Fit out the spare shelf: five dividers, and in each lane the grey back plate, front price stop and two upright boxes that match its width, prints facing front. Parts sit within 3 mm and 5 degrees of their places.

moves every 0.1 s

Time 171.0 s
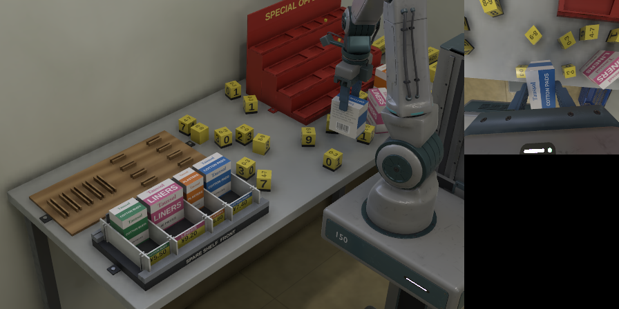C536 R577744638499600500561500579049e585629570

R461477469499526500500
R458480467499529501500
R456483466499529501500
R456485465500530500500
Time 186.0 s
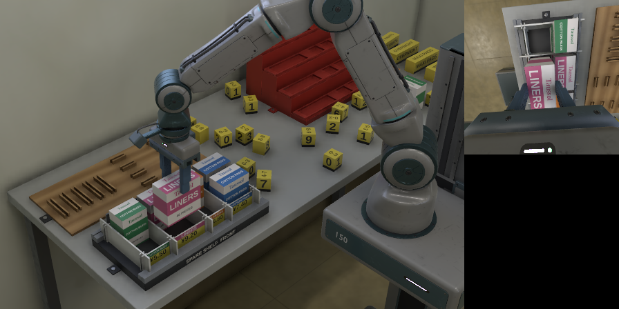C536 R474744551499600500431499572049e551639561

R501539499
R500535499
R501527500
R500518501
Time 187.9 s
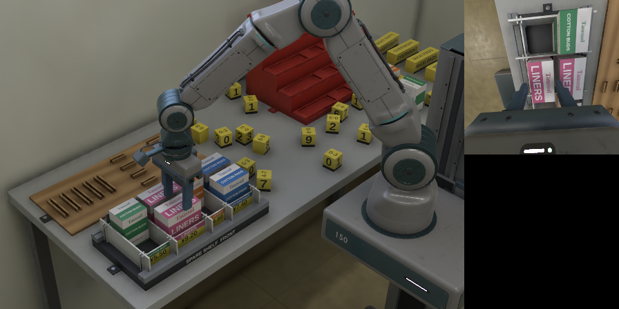C536 R476752552499600500431499573053e547641561

R527484526500508499500
R536487533500510500500
R541490537500511500500
R542493538500511500500
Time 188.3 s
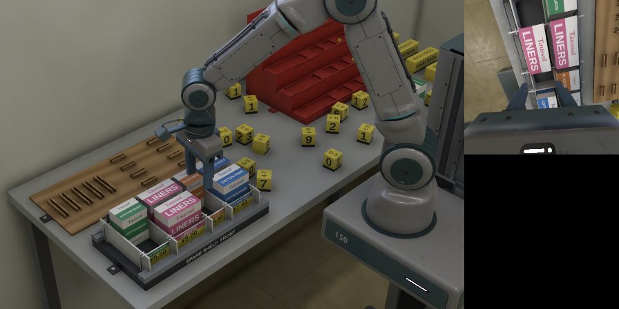C536 R489746564499600500441499581053e560635563

R542495539500512499500
R542495539500512499500
R542496539500512500500
R542497539500511500521
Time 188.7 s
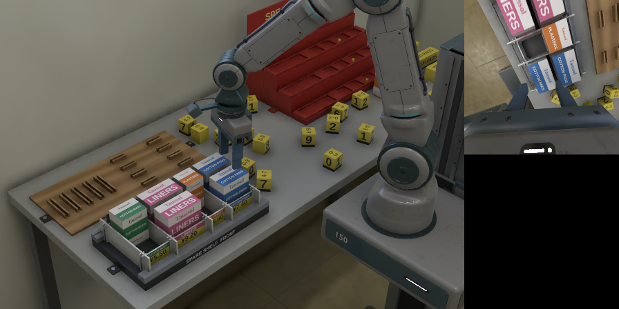C536 R506744580499600500455500590053e573631563

R542497539500511500500
R541497539500512499500
R542498538500512499500
R542499538500512499500
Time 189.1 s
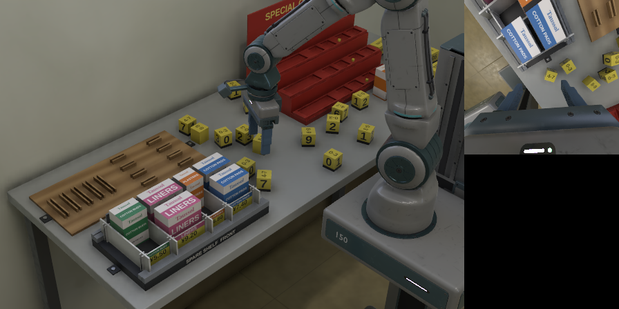C536 R522744596499600500471500596074e582629562

R542499539501512500500
R542500539501512500500
R542500539500511499500
R542500539500511499500
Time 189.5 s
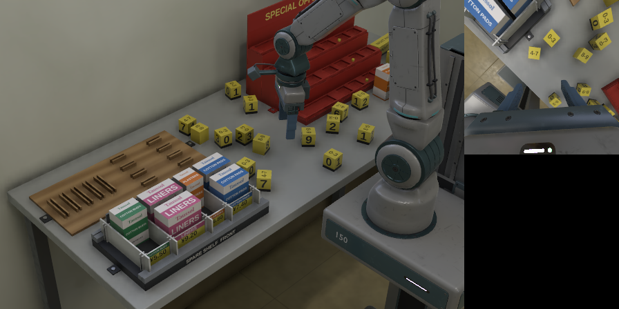C536 R539743611499600500487500599074e587628563

R542500539500511499500
R543501538500512500500
R542501538500512500500
R542501539501512500500
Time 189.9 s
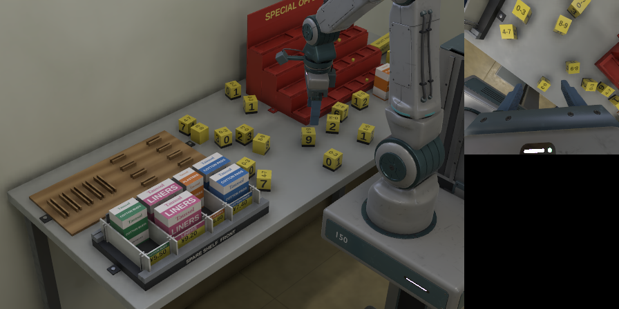C536 R556744627499600499503501600074e588628567

R542501539501512499500e501503520
R542502539500512499500e501504523
R543502539500512499500
R542503538500511500500
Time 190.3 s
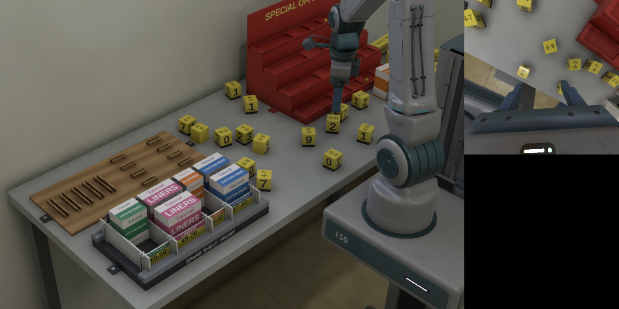C536 R573744643499600500520501598074e588630576

R542502538500511500500
R542503538500511500500
R542504539500512499500
R542504538500512499500
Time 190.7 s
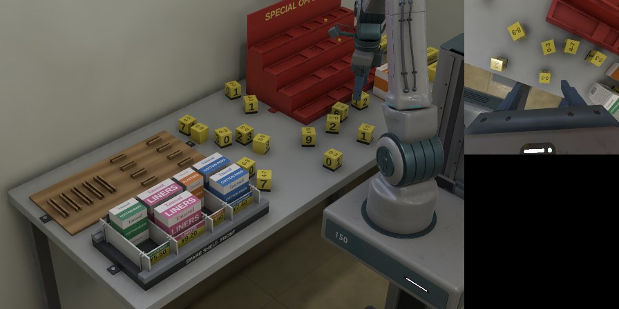C536 R590745658499600499535501594074e587634588

R542504538501512499500
R542505538501512500500
R542506538500511500500
R542506538500511500500
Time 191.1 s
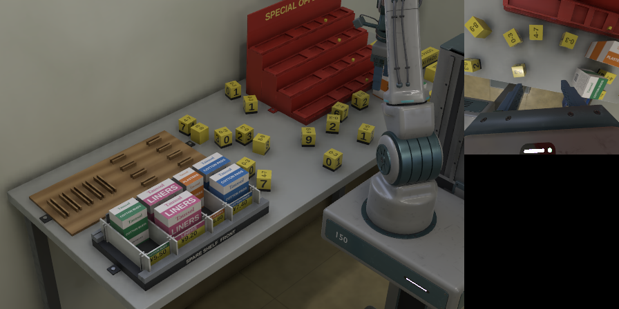C536 R607747674499600499550501587074e590641603

R541507538500512500500
R541508538501512500500
R541511537500511499500
R538513535500510499500
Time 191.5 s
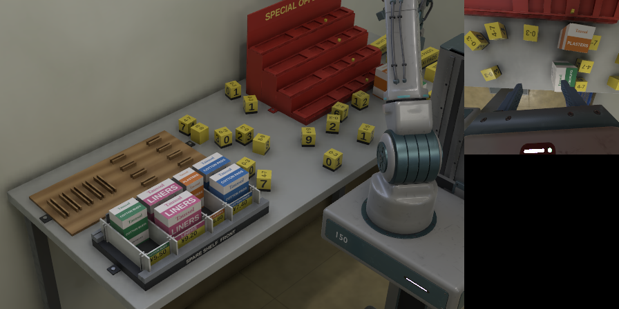C536 R624751689499600499563501577074e595652617

R530515527500508500500
R520515519501506500500
R510510509
R503504503
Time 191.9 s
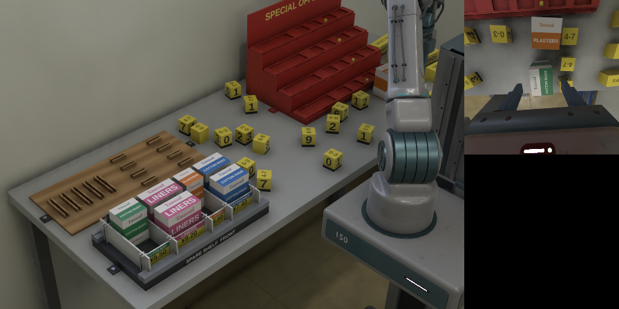C536 R633756698499600499570501571074e600661626

hold
hold
hold
R499505500500501500497
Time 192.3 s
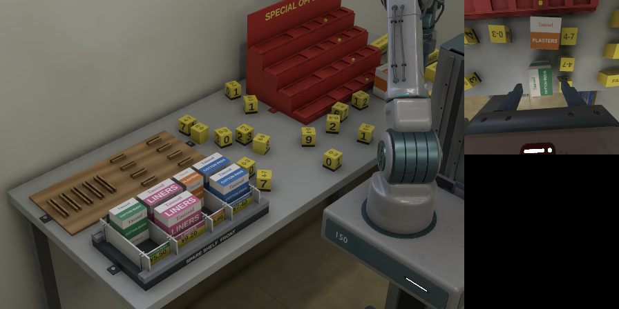C536 R633757698500600499570501572074e600660626

R498510499
R498515499500501501497
R499516500
R501514500500500500497
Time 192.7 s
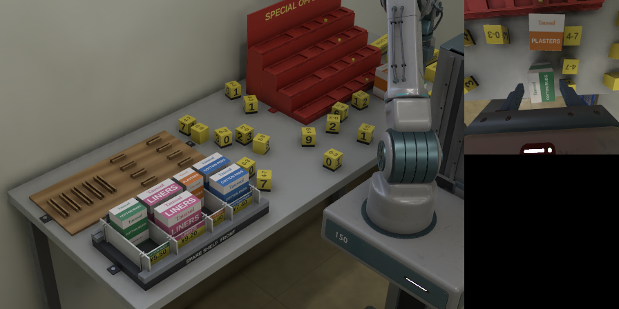C536 R633762698499600499571501571066e600662627

R501511500
R500505500500500500497
hold
R500500500500500500497
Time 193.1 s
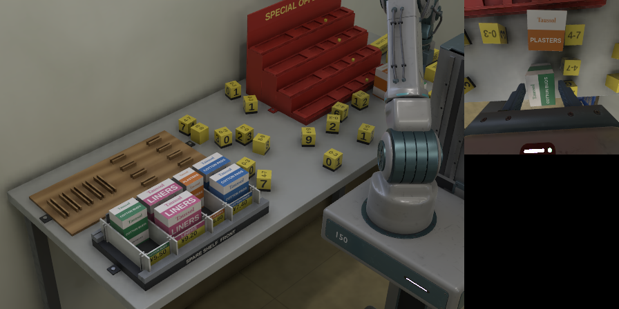C536 R633765698499600499571501571060e600664628

hold
R500500500500500500497
hold
R500499499501500500497
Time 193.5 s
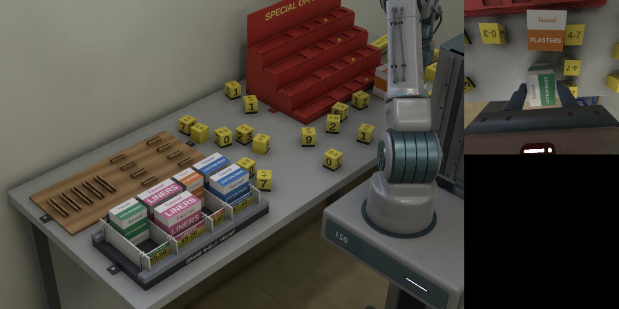C536 R633765698499600499571501571054e600664628

hold
R499500500500500500497
hold
R500500500500500500497
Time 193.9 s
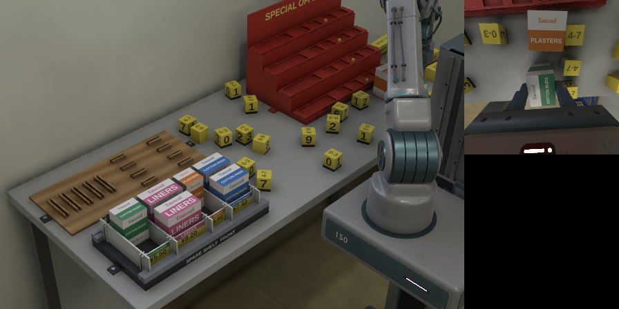C536 R633765698499600500571501571050e600663628

hold
R500499500500500500497
R500500500
hold
